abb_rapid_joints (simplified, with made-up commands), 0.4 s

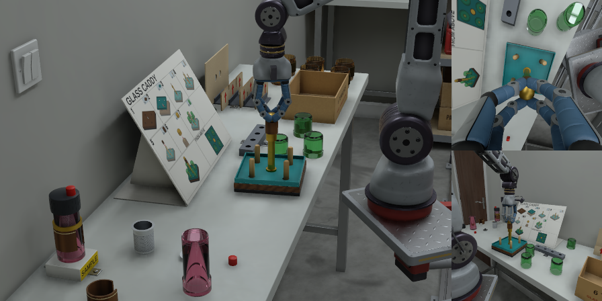R joints 29 -9 127 0 62 168, 600 -155 1004, 1 0 -100, -96 29 -1, 0, tips 19 -6 146, 18 6 146, -18 6 146, -18 -6 146. Torso joints 291. Base. Camera 1241 1463 1672, -28 -87 -40, -95 31 -2
MoveAbsJ [28.9,-9.0,127.0,0.4,61.8,167.7], v10, fine, tool0;
g_MoveTo 0.0;
Set_thumb [18.9,-6.3,145.9];
Set_index [18.4,5.8,146.0];
Set_middle [-18.4,5.7,145.7];
Set_ring [-18.4,-6.5,146.0];
Set_torso [290.5];
Set_base [0.0,0.0,0.0];

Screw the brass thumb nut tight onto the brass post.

MoveAbsJ [28.9,-9.0,126.8,0.5,62.1,148.1], v10, fine, tool0;
g_MoveTo 15.6;
Set_thumb [18.9,-14.7,146.1];
Set_index [18.4,16.2,146.5];
Set_middle [-18.4,16.2,146.3];
Set_ring [-18.4,-16.9,146.5];
Set_base [0.1,0.0,0.0];
